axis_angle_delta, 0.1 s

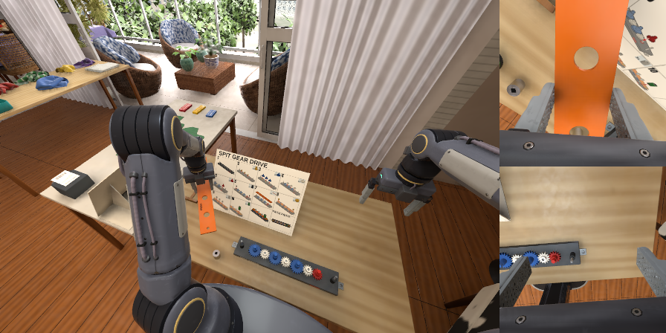R 482 -238 1121, 0 0 -100, 0 -100 0, 110. L 444 381 973, 0 0 -100, 57 -82 0, 56. Base. Camera 50 29 1597, 66 25 -71, 35 -94 0

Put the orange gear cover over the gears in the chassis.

right position: 0.0 0.0 0.0
left position: -2.5 -4.6 0.2; rotation: 0.00 0.01 1.00 6.5; gripper: 4.6
